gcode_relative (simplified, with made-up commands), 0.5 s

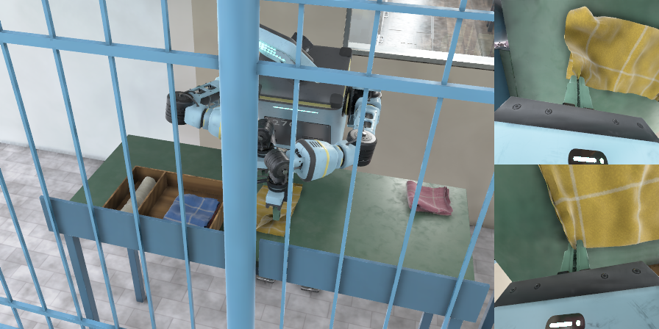R 393 -54 29, 0 8 -100, 100 0 0, 3. L 615 36 69, -3 0 -100, -100 2 3, 2. Base. Camera 1873 289 1170, -79 -22 -58, -27 96 0

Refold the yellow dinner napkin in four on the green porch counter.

T1 G91 G1 X0.0 Y0.0 Z0.0 A0.0 B0.0 C0.0 S0.0
T2 G91 G1 X13.4 Y4.2 Z-19.0 A-0.1 B-1.2 C-2.3 S0.0
